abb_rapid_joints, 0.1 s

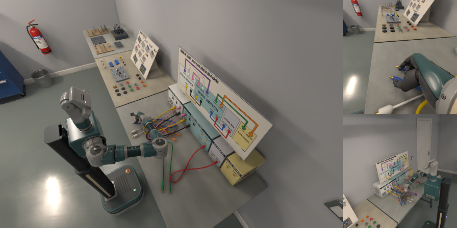R joints 83 20 -104 106 -91 27 -148, 366 201 898, -46 30 -84, 50 87 3, 18, tips 15 23 124, 15 70 125, 7 43 74, -10 40 66, -21 39 60. Torso joints 680. Base. Camera 222 -699 1979, 32 57 -76, 88 -48 1
MoveAbsJ [82.6,19.6,-104.5,105.7,-90.7,26.9,-148.4], vmax, fine, tool0;
g_MoveTo 18.3;
Set_thumb [15.0,23.4,124.0];
Set_index [15.2,70.4,125.5];
Set_middle [6.5,43.1,74.0];
Set_ring [-9.7,39.9,65.9];
Set_little [-21.2,39.4,59.6];
Set_torso [680.4];
Set_base [0.0,0.0,0.0];

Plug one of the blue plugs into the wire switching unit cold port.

MoveAbsJ [82.6,20.1,-105.8,107.0,-96.4,25.3,-142.0], vmax, fine, tool0;
g_MoveTo 18.6;
Set_thumb [14.2,23.7,124.1];
Set_index [15.2,70.1,125.5];
Set_middle [6.5,43.3,73.7];
Set_little [-20.8,38.6,58.9];
